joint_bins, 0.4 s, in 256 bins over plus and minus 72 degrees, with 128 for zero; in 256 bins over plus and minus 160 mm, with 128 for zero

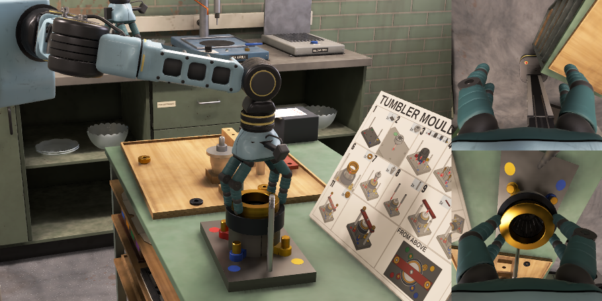R joints 77 119 -90 87 -83 79 -19, 200 -680 114, 0 0 -100, -97 24 0, 75, tips 18 -45 131, 19 46 131, -19 45 132, -19 -44 132. L joints 101 37 -84 101 -79 100 -24, 453 113 247, 0 0 -100, 0 -100 0, 112, tips 19 66 131, 19 -66 131, -19 -66 131, -19 66 131. Torso joints 776. Base. Camera -579 -1435 576, 64 69 -32, 73 -68 1

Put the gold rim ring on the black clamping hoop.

128 127 127 127 128 127 128 136 128 122 129 126 138 130 126 137 130 126 119 130 128 128 128 128 128 128 128 255 128 128 128 128 128 128 128 128 128 128 128 128 128 128 128 128
